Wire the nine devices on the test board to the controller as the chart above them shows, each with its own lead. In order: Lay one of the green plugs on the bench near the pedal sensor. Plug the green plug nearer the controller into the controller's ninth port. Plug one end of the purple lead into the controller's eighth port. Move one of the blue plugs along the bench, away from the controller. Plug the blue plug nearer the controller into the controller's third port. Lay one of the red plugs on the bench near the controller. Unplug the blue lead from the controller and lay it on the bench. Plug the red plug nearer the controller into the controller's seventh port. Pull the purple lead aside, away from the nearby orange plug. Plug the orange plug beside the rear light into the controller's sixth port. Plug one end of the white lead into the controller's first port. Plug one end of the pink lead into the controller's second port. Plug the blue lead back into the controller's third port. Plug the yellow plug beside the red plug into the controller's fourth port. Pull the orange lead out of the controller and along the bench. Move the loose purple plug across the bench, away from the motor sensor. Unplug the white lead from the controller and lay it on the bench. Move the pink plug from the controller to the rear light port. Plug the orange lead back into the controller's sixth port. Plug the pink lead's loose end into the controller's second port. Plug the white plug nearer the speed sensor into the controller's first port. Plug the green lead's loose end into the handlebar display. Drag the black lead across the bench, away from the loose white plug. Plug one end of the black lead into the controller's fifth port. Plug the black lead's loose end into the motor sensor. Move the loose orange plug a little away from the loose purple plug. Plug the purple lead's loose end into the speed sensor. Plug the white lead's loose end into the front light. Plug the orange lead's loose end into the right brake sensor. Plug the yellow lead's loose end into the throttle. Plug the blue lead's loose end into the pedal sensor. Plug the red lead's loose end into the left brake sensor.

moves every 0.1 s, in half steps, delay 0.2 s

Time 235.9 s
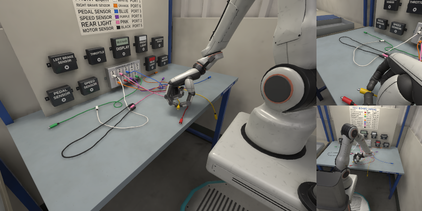C531 R522597404489586450402500520000t525551655i526577657m509565588r486561579l468559572e580462375

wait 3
R502500501
hold
hold
R497498500
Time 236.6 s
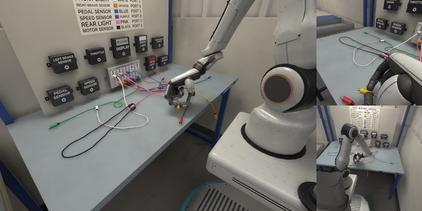C531 R522597404489586450402499520000t525551655i526577658m509565589r486561579l468559572e580462375

R488486509504498501500
R475472521512494504500
R458452536520494507500
R446440550522500507500t501511495i502489494
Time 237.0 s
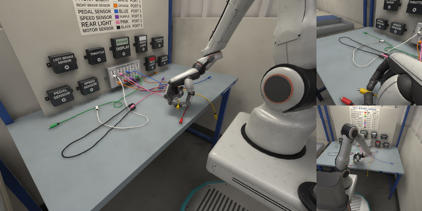C531 R521596405489586451402499520000t525551655i526577658m509565589r486561579l468559572e580462375

R444440558521520508500t501514493i502487492r500500501
R449448562516538512500t502516492i503485491
R460458560512550511500t502517491i504483490
R468468561507556510500t502519490i504482489
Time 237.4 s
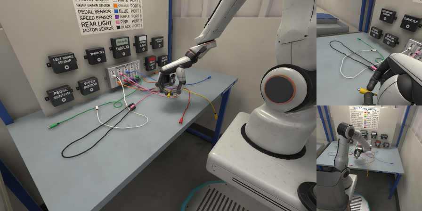C531 R510585417484592465403492523000t525551655i526577658m509565589r486561579l468559572e580459367

R473476557503558510500t503521489i505480487
R474480558500558507500
R477482558498556506500i504480487
R477484558496556505500
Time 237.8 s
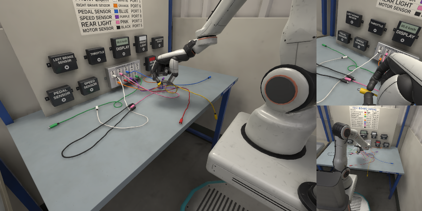C531 R501577431466592479420483557000t525551655i526577658m509565589r486561580l468559572e582457358

R478488561494558505500
R479488562489556504500
R480490560488556503500
R480488560485556504500
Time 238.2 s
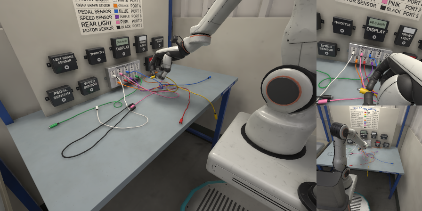C531 R495573445456589491451484586000t525552655i527577658m509565589r486561580l468559572e582456356

R484492553485548504500
R485488551485542504500
R487490548482540504500
R485488551478544506500
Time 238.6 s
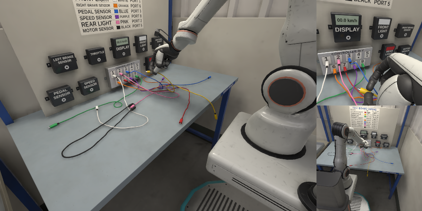C531 R490572458451587499488495599000t525552655i527576657m509565589r486561580l468559572e577458359

R481492553474548508500
R481498553472548507500
R479500552470544510500
R478502551469544512500
